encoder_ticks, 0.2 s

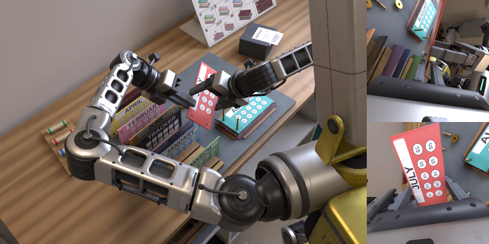R joints 96 12 -95 109 -128 62 -41, 442 120 190, 53 47 -70, -28 -68 -67, 85. L joints 104 54 -108 88 -33 79 -17, 430 176 208, -29 -68 -67, -53 -47 70, 15. Torso joints 363. Base. Camera -220 398 956, 61 -19 -77, -35 -94 -5
3137,2186,964,3290,596,2749,1582,85,3235,2664,816,3047,1669,2947,1860,15,363,0,0,2048

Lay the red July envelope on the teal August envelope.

3146,2191,957,3283,632,2751,1582,75,3273,2662,798,3009,1619,3006,1822,15,365,0,0,2048
